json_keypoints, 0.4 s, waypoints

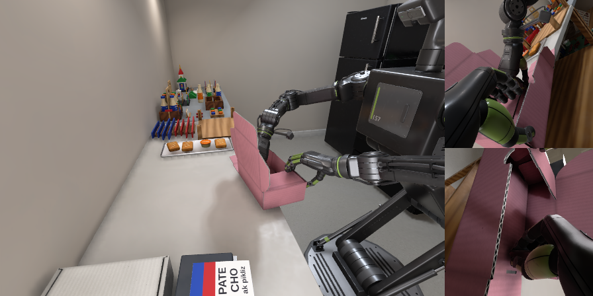R 530 -83 859, 43 -7 -90, 19 98 2, 0, tips 14 42 124, 20 54 125, 4 53 125, -12 53 120, -28 54 108. L 400 54 910, 36 -35 -86, -45 75 -49, 54, tips 15 -13 125, 21 -82 125, 4 -82 125, -12 -82 122, -27 -84 109. Base. Camera 687 616 1312, -6 -90 -44, -99 9 -5
{"right": {"points": [478.4, -74.2, 967.3, 528.4, -92.3, 859.3, 532.2, -72.7, 859.6], "thumb": [13.5, 41.9, 123.9], "index": [20.3, 53.8, 124.9], "middle": [3.8, 53.1, 124.6], "ring": [-11.6, 52.9, 120.4], "little": [-27.9, 54.4, 108.2]}, "left": {"points": [356.8, 96.0, 1013.9, 383.7, 81.3, 892.1, 416.8, 26.1, 928.5], "thumb": [14.5, -12.9, 124.5], "index": [21.0, -81.6, 125.1], "middle": [4.2, -82.0, 125.0], "ring": [-12.3, -82.2, 121.7], "little": [-27.3, -83.6, 109.1]}, "base": [0.0, 0.0, 0.000]}

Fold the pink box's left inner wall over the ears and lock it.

{"right": {"points": [480.9, -76.0, 951.9, 529.0, -95.7, 843.3, 532.8, -76.1, 843.3], "thumb": [19.8, 77.7, 103.5], "index": [19.1, 34.1, 115.4], "middle": [4.6, 44.4, 120.1], "ring": [-11.6, 50.5, 119.3], "little": [-27.8, 54.3, 108.1]}, "left": {"points": [366.8, 82.7, 1004.7, 386.5, 88.0, 880.9, 421.3, 28.1, 905.7], "thumb": [13.6, -11.9, 124.5], "index": [21.0, -81.5, 125.1], "middle": [3.5, -80.4, 125.9], "ring": [-12.4, -82.0, 121.7]}}
